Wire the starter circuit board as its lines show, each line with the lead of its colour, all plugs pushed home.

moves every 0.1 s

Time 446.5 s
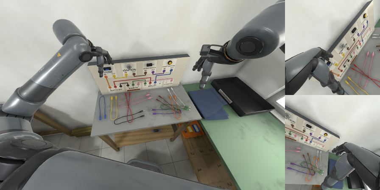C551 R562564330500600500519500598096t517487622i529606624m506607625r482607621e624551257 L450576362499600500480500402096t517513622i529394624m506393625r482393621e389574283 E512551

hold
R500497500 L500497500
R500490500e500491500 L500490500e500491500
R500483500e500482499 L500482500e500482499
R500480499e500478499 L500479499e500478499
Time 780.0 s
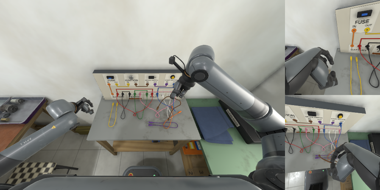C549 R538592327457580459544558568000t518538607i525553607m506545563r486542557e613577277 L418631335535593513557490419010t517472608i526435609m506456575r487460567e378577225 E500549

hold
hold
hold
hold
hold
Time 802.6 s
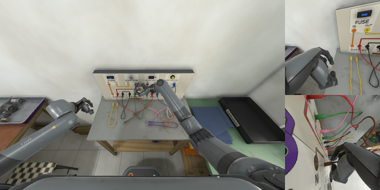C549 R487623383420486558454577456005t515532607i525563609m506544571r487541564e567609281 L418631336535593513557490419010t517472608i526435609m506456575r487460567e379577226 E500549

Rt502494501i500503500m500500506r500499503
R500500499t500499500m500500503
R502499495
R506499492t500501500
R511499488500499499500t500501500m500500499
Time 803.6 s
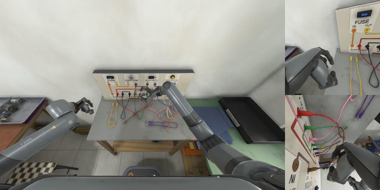C549 R494625366408498540477584452011t517527608i526566609m506544575r487540567e577610275 L418631335535593513557490419010t517472608i526435609m506456575r487460567e378577225 E500549

R495510466508474482500
R493511468509474482500
R492511471510474483500
R492511474511474484500
R491510482513475485500
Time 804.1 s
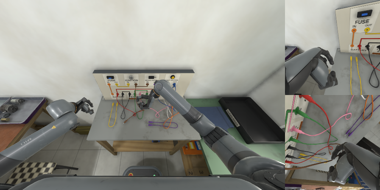C549 R491632347404526495526592470011t517527608i526566609m506544575r487540567e581604281 L418631335535593513557490419010t517472608i526435609m506456575r487460567e379577225 E500549

R491511490514475486500
R491511494515474488500
R491511494515475489500
R491511494516475490500
R490510494517475492500
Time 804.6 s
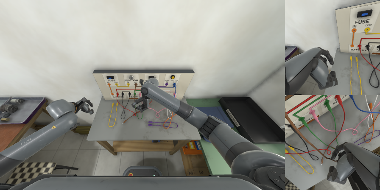C549 R487640341423553464551584516011t517527608i526566609m506544575r487540567e576598290 L418631335535593513557490419010t517472608i526435609m506456575r487460567e379577225 E500549

R490510493518475493500e497491509
R491511493518475494500
R491511494518475496500
R490511493519475498500
R491511493519475499500
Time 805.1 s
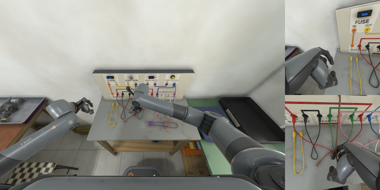C549 R482646338450574456537565566011t517527608i526566609m506544575r487540567e575595293 L418631335535593513557490419010t517472608i526435609m506456575r487460567e379577225 E500549

R491511493519475501500
R491511493519475502500
R491512493519476503500e510500496
R490514493518475505500
R490516493517476507500
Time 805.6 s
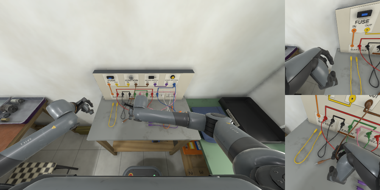C549 R477653334466588465495535593011t517527608i526566609m506544575r487540567e579595292 L418631335535593513557490419010t517472608i526435609m506456575r487460567e379577225 E500549

R491518494515478507500
R494519495512482506500i500499501
R496520497507489505500m500500499
R497519498503495503500
R498513498
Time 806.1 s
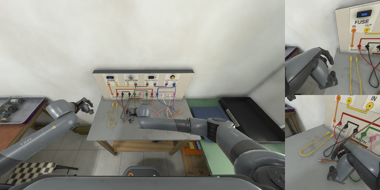C549 R474663334466590473466515593011t517527608i526566610m506544575r487540567e581598288 L418631335535593513557490419010t517472608i526435609m506456575r487460567e378577225 E500549

Ri500498499m500499500
hold
hold
hold
hold
